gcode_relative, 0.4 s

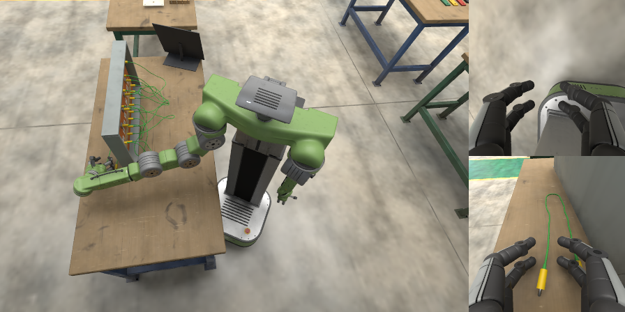R 262 -733 873, -73 -35 -58, -43 90 1, 34, tips 18 -25 146, 18 25 147, -18 24 147, -18 -27 147. L -147 274 412, -27 11 -96, 96 1 -27, 40, tips 18 28 147, 18 -28 147, -18 -28 147, -18 28 147. Base. Camera 634 56 2112, -48 -12 -87, -37 93 8

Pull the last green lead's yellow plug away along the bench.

T1 G91 G1 X-2.5 Y3.8 Z29.5 A0.0 B0.0 C0.0 S34.4
T1 M100 (middle) 0.0 0.5 0.9
T2 G91 G1 X0.0 Y0.0 Z0.0 A0.0 B0.0 C0.0 S40.3
